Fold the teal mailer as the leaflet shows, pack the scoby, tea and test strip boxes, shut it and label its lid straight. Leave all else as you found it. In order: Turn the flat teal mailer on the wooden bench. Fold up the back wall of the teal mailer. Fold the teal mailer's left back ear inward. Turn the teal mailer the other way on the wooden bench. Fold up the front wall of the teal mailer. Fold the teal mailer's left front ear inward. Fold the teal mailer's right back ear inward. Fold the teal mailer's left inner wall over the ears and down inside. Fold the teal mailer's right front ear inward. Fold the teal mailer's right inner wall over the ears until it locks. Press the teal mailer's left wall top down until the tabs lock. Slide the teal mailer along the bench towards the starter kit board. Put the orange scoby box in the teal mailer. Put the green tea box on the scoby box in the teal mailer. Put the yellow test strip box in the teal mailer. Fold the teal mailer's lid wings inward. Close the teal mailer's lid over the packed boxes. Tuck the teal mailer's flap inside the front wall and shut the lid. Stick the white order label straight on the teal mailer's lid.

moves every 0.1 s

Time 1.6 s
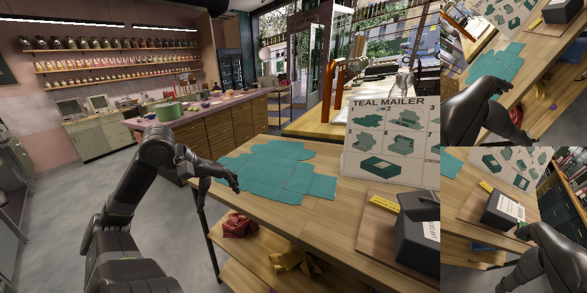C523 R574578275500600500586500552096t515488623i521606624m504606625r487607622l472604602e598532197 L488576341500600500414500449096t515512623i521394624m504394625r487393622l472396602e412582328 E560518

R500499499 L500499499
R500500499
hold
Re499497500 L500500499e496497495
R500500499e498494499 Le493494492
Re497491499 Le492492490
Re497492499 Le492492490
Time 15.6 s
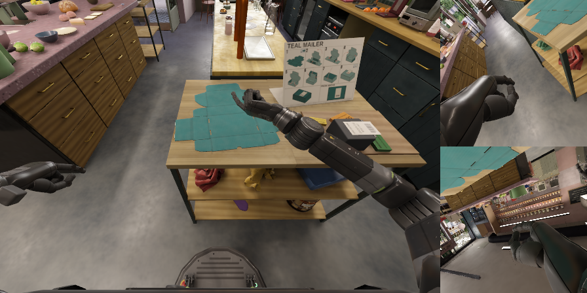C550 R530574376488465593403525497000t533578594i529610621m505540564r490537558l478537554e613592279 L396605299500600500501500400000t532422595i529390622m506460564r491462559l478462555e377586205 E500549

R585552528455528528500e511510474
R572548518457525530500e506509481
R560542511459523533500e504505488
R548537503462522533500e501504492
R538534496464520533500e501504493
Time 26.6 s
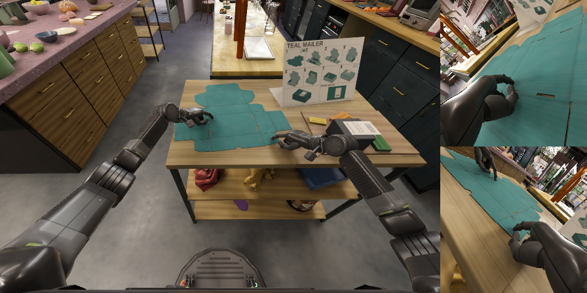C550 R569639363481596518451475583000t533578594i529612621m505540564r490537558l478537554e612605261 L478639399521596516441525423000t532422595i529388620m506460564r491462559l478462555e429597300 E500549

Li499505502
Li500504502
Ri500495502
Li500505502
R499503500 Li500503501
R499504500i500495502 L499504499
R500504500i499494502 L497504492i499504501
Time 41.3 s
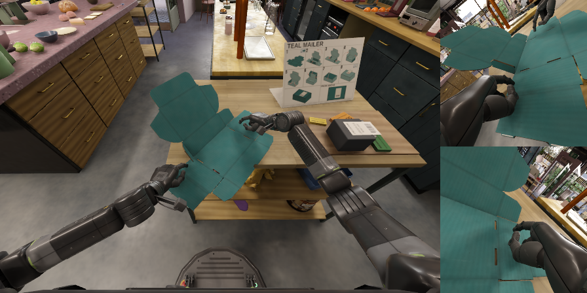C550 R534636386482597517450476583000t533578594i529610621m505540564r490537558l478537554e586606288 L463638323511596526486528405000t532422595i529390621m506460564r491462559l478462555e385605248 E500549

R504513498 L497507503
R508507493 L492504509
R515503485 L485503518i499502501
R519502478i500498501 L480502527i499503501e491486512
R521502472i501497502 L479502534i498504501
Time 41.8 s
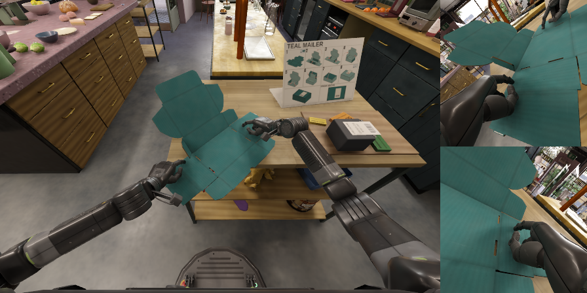C550 R539639382481597518451475583000t533578594i528613620m505540564r490537558l478537554e590608283 L458640330511595528486529405000t532422595i530387620m506460564r491462559l478462555e383602249 E500549

R520502468 L481501537i498505502
R518501465i500494503 L484501538
R515501462i500493503e522506468 L488502538i499505502
R512502461i500493502 L493502538
R509502459 L497502538i499505502
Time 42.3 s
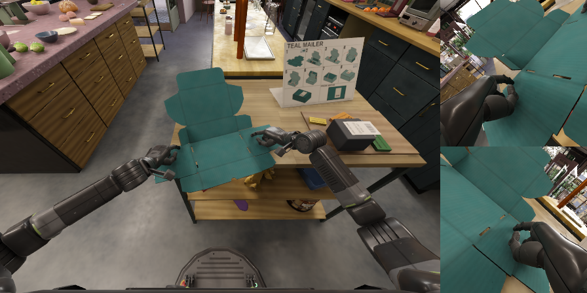C550 R547639366481596519451474583000t533578594i529612621m505540564r490537558l478537554e602611268 L451639348511595528486529405000t532422595i529389621m506460564r491462559l478462555e383600258 E500549

R505502458i500494502 L500502538i499505502
R501502457 L504502537i499505502
R498502462 L506502532e516502525
R497502469i500494502 L507502525i499505502e514501521
R497502479 L505503517e510500514
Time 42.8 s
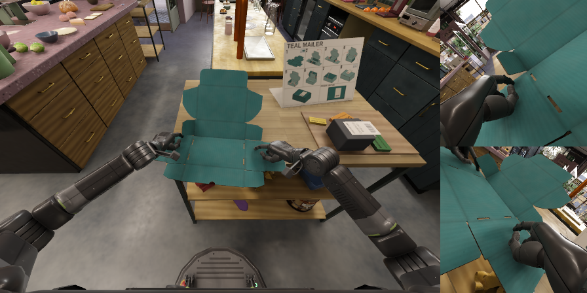C550 R548639348481596519451474583000t533578594i529611621m505540564r490537558l478537554e609611254 L452639364511595528486529405000t532422595i529390621m506460564r491462559l478462555e390601270 E500549

L503503508
Ri499494502
Ri499493502 L500503500
hold
R501501499 L500502500
R501496499 L500497500
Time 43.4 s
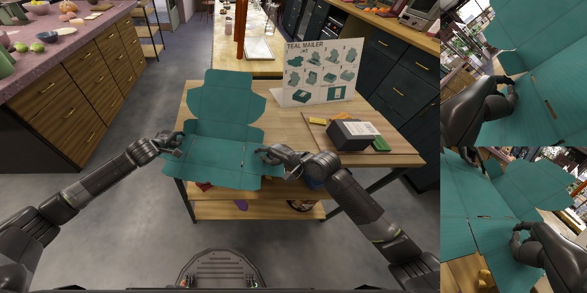C550 R548639345481596518451475583000t533578594i529610621m505540564r490537558l478537554e610611252 L453639366511595528486529405000t532422595i529391622m506460564r491462559l478462555e391601271 E500549

R500489499 L500491499
R497481499499499499500i499494502 L500482498
R491476500499496499500i500501500 L501477492501500501500i500501500
R478482501499490499500i500505499 L504482474505500504500i501497499
R465491503499483499500 L508493455508501507500i501496499
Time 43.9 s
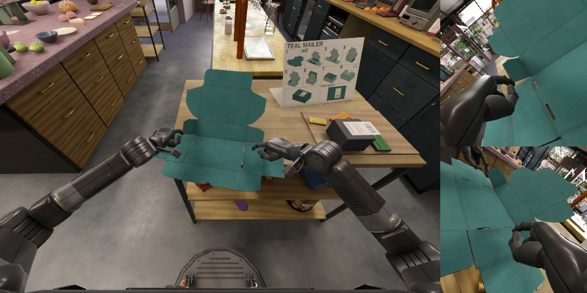C550 R542631345481597515443477579000t533578594i529608622m505540564r490537558l478537554e610609257 L454632360507595531485532406000t532422595i529392622m506460564r491462559l478462555e389599270 E500549

R458497505499480499500i500503499 L510501443510502509500
R457498507499479499500 L509504441512502510500i500499499e491511463
R458499508499479499500 L509507442513501509500e494511461
R459499510499479499500 L509510443514500507500e497512457
R460498513499479499500 L510513444515500504500e500513451
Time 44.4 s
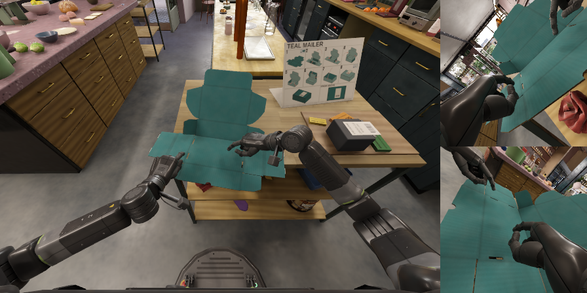C550 R521631349480598506418480554000t533578594i529610621m505540564r490537558l478537554e600609274 L458635332495586551478548415000t532422595i529390621m506460564r491462559l478462555e386605251 E500549

R460498515499479499500 L510516445516501501500e502513447
R461498517499479499500 L511517448517501500500e505511448
R462499518499480499500 L511518450518500499500e508509452
R469502515500484499500 L511520458518500499500e511508462
R477508511500489499500 L511523467518500500500
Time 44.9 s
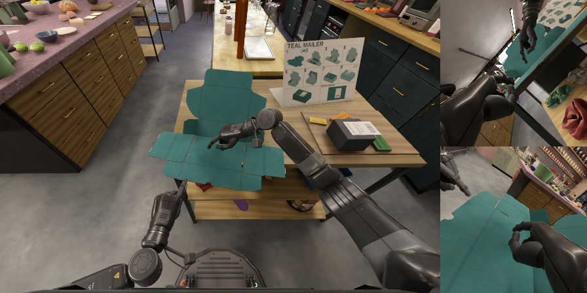C550 R504631356481598498405482525000t533578594i529610621m505540564r490537558l478537554e582604293 L464643309496568573478571433000t532422595i529390621m506460564r491462559l478462555e389610227 E500549

R488515506500494500500 L512527481518499500500
R496519503500498500500 L512531494519498500500
R502520500 L512534502520498500500
R505517500 L512531506519499500500
R504511500 L510519515512499500500
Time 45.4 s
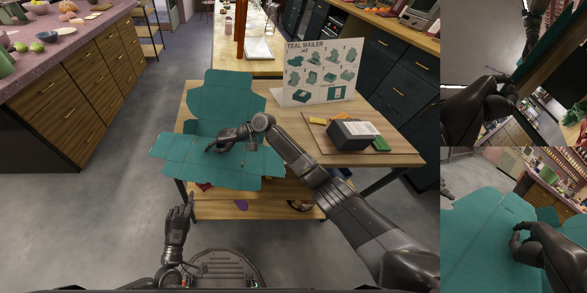C550 R502638357480598497404481522000t533578594i530614620m505540564r490537558l478537554e577605294 L469657308494541591480589458000t532422595i529390621m506460564r491462559l478462555e402620225 E500549

L508506525
Ri499495502 L505497531
L504492529
Ri499494503 L503483518
L502473507499499501500
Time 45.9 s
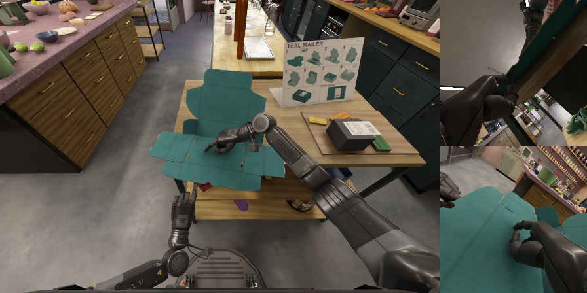C550 R502638357479598497404480522000t533578594i530615619m505540564r490537558l478537554e578606293 L471653320493540591480589459000t532422595i529390621m506460564r491462559l478462555e406623231 E500549

Ri498492503 L501468503
Ri497490504 L501466506499498502500
L502468512498498502500
Ri498489504 L503470518498497502500
R502508499 L504475523496497503500e505503511
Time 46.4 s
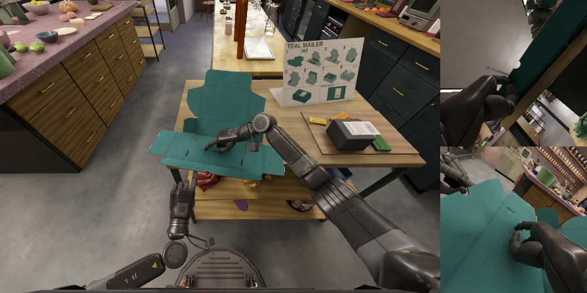C550 R502638358478598498405479522000t533578594i526615619m505540564r490537558l478537554e578606293 L472638324488543589478587455000t532422595i528398623m506460564r491462559l478462555e405622231 E500549

L506478526494497505500
Ri501487505 L506484529492497506500
Ri502486505 L506490529491497506500i501490497
Ri502485505 L506496528490497506500i501489497
Ri502485505 L505501524491497506500i501489496
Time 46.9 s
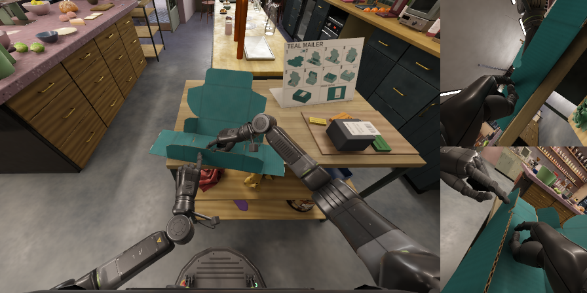C550 R502638358479598498405480523000t533578594i525613620m505540564r490537558l478537554e578606293 L474633337479553582473577443000t532422595i528392622m506460564r491462559l478462555e411625238 E500549

Ri502484505 L503503516494498504500i501489496
Ri503484505 L500502506496499502500i501492497
Ri503483505 L493499496497501502500i501495498
Ri503483505 L484497488496503503500i501497499
Ri504483505 L474497482495504504500i501498499
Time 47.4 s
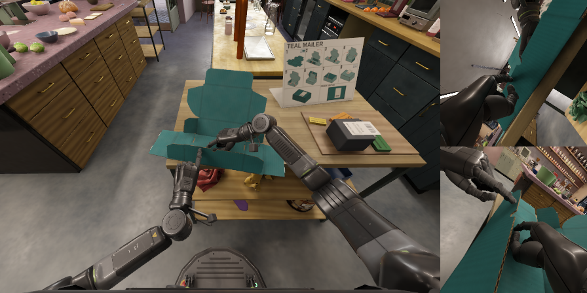C550 R501638358478598498405479523000t533578594i527612621m505540564r490537558l478537554e577606293 L471633336478557579468572439000t532422595i530380617m506460564r491462559l478462555e409625239 E500549

Ri504483505 L468497479494504505500e458476488
Ri503483504 L465500481494502506500i500503502
L464503484494501507500
L467505488495500506500i499506503
Ri500485504 L474505492497499505500i499505502
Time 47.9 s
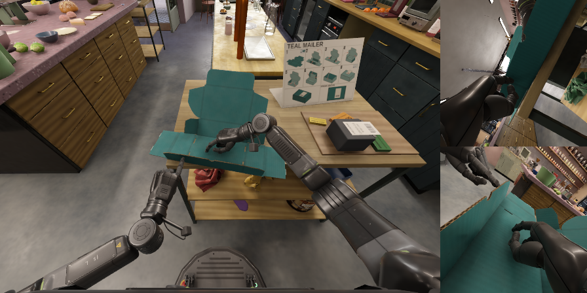C550 R502638358478598498405479523000t533578594i531608622m505540564r490537558l478537554e578606293 L455633327475562575459563434000t532422595i530386620m506460564r491462559l478462555e391613233 E500549

L485503496i499505501
Ri499486504 L494501499499499502500i499501500
Li499502500
Ri498487504
Ri498488504
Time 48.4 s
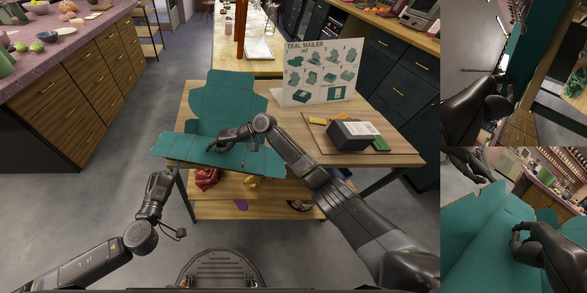C550 R502638358478598498405479522000t533578594i530608622m505540564r490537558l478537554e578606293 L452634327473562574458562433000t532422595i528390621m506460564r491462559l478462555e388610232 E500549

hold
Ri498488503
L501501501
Ri498489503
hold
hold
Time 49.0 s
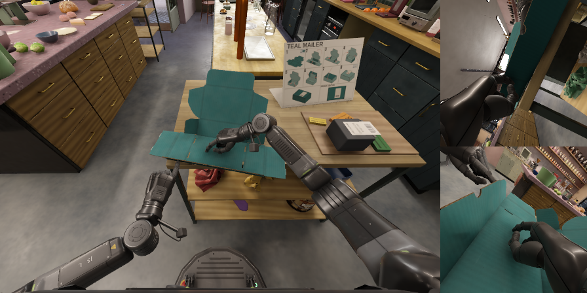C550 R502638358478598498405479522000t533578594i529609622m505540564r490537558l478537554e578606293 L452634327473562574458562433000t532422595i528390621m506460564r491462559l478462555e389610232 E500549

Ri499489503 L486496503500501502500
L471492505500502505500
Ri499489503 L457489506500502508500e464458503
Ri499489503 L456490506500502508500
Ri499490503 L480499503499502507500
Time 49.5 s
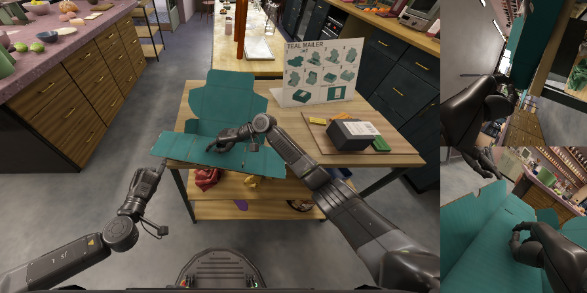C550 R502638358478598498405479522000t533578594i529609622m505540564r490537558l478537554e578606293 L438631328470559575451558435000t532422595i528390621m506460564r491462559l478462555e377596233 E500549

L508508501498502505500
L520503509494503505500
Ri499491503 L514491520490504507500
L508481525487506509500
L506480523485507510500i501500500
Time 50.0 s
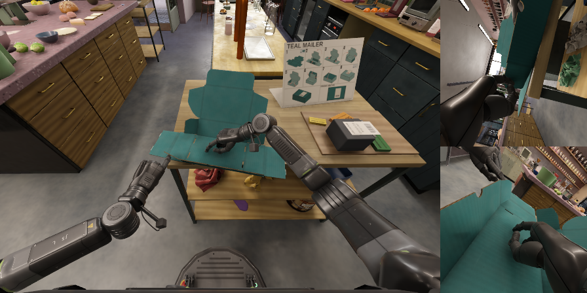C550 R502638358478598498405479522000t533578594i529609621m505540564r490537558l478537554e578606293 L441629334467564569442544432000t532422595i528392621m506460564r491462559l478462555e378597241 E500549

L506482521484508510500
L508483520484509511500i500499500
L510485519486511511500
L512486518488513510500i500498500
L513489516491516509500i500497499
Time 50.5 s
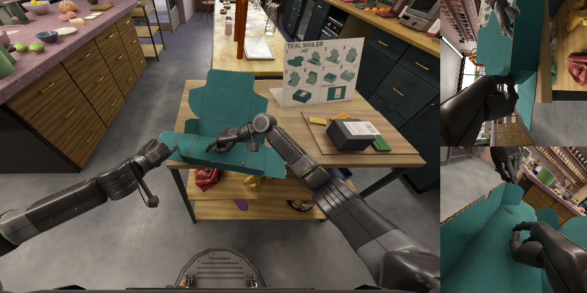C550 R502638358478598498405479522000t533578594i529609621m505540564r490537558l478537554e578606293 L445622343465573558425515436000t532422595i529392622m506460564r491462559l478462555e377589259 E500549

Ri498491503 L514491515494518508500i500496499
L516492512496519507500
L517493510496519507500
L518495506497518507500i500496498
L517496504497517507500
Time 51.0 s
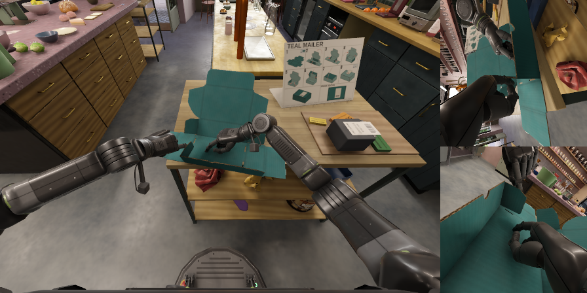C550 R502638357478598498405479522000t533578594i529610621m505540564r490537558l478537554e578606293 L452618349474574562408499462000t532422595i529389621m506460564r491462559l478462555e378583268 E500549

L512497502498511505500
L505498501499504501500i500500499
L495500499496497497500i500501500
L487500497492493494500i500502501
L483499497490491493500
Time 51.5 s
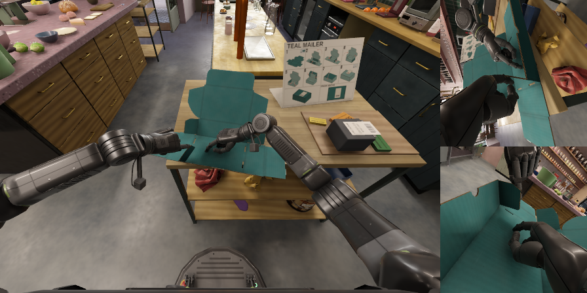C550 R502638357478598497405479522000t533578594i529610621m505540564r490537558l478537554e578606293 L453618349477578559406497467000t532422595i528388620m506460564r491462559l478462555e378581270 E500549

L483499497489490492500i500502501
L484499498489490492500
R502507499 L485498498489491492500
R502500499 L490491500487493492500
R502492499 L497483501485496492500
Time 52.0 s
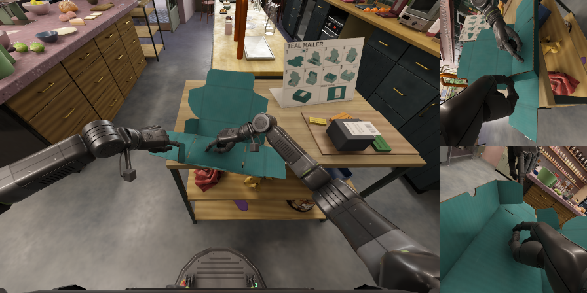C550 R502638357479598497405480522000t533578594i528609622m505540564r490537558l478537554e578606293 L446617347481590539412502453000t532422595i528390621m506460564r491462559l478462555e375577267 E500549

R504482499i499492503 L502478503484498491500
R510474500500501497500 L506479502484499491500
R526472500500503497500i501504499 L517485503487500491500e510497519
R543477500499505497500i501507497 L528493506490500492500
R553481499498507497500i501507497 L540501509493501492500
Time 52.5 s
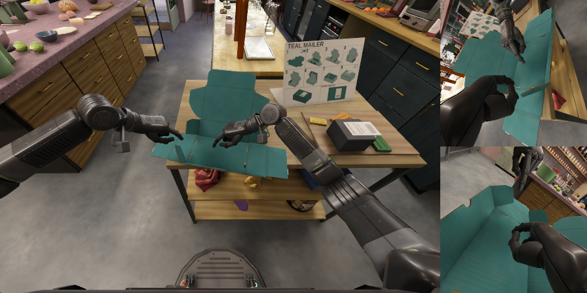C550 R511628357484599497404485525000t533578594i528606623m505540564r490537558l478537554e585602293 L452610348495599516413504451000t532422595i528390621m506460564r491462559l478462555e379575275 E500549

R555482499498507497500 L547508511495501492500
R555482498499507496500 L548517511497501492500
R554481498499507496500 L542527509498501494500
R554483498498507497500 L533536505
R554485500498507498500 L524540502
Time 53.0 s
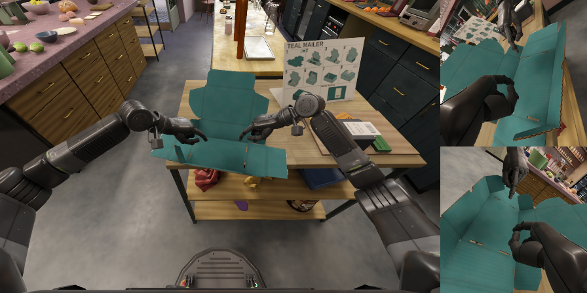C550 R538619357489599497408491537000t533578594i529609621m505540564r490537558l478537554e601596287 L472620353506599510413510452000t532422595i528390621m506460564r491462559l478462555e391585286 E500549

R553491506498509499500 L515535500
R552498513497510501500 L509528500
R549503518496511502500 L504522500
R545505520496511503500 L501520499
R538505518497509502500 L498518498
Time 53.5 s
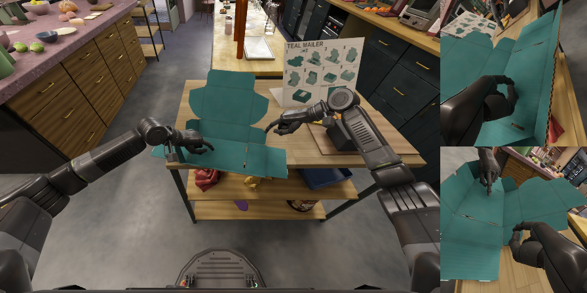C550 R563619364486599493416491553000t533578594i529609621m505540564r490537558l478537554e608592284 L477635353506599510413510452000t532422595i528390621m506460564r491462559l478462555e395591285 E500549

R530504514498507502500 L496515497
R516501507499504501500 L496511497
Li500504501
R500500501
Li501506502
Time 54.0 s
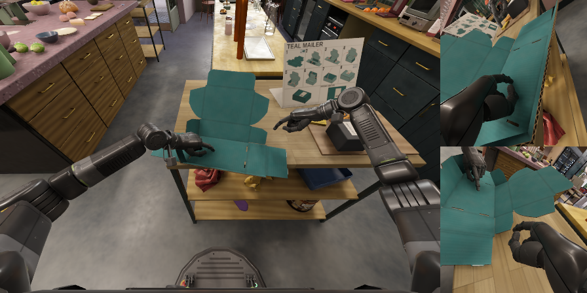C550 R571620368483598492419491558000t533578594i529609621m505540564r490537558l478537554e608591286 L477637353509599512413514452000t532422595i528385619m506460564r491462559l478462555e395593284 E500549

Li501505502
R500504505499497501500 Li501505503
R502514515498492504500 Li501506503
R498522522497489506500 Li501507503
R490527523497489506500 Li500510504
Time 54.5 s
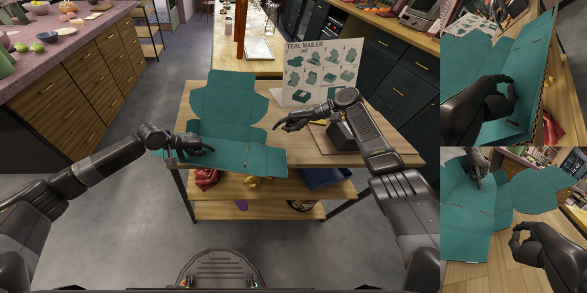C550 R571625373480597488415489552000t533578594i529609621m505540564r490537558l478537554e601589293 L477637353509599512413514452000t532422595i529385619m506460564r491462559l478462555e395593284 E500549

R483525518498492504500
R478517507499495502500 Li500510504
R480505496501498500500 Li500511504
R487492487 Li499512505
R494484482502500499500 Li499513505
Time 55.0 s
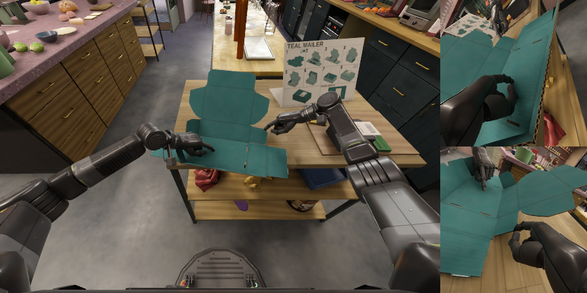C550 R562631375477596485411486544000t533578594i528609621m505540564r490537558l478537554e594589298 L477637353510599512413514452000t532422595i530386620m506460564r491462559l478462555e395593284 E500549

R493481479 Li499514505
R489482480502499499500i501501500
R484483481502499499500
R480484484503499498500 Li499513504
R477486488503499497500 Li499514504
